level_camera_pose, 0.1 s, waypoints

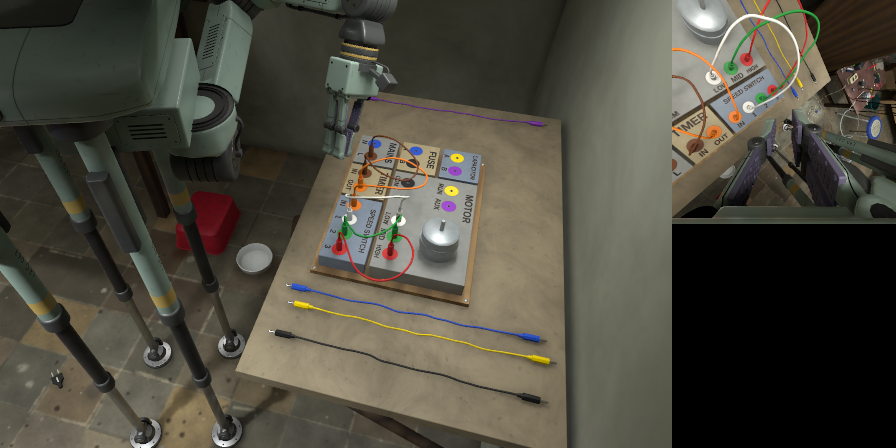R 7 613 715, -19 87 -46, -69 -45 -57, 20. Base. Camera 845, 0 76 65, 100 0 0
R502653429481587454431455443020 B500500500

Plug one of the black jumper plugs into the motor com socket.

R494653407482592465440461430020
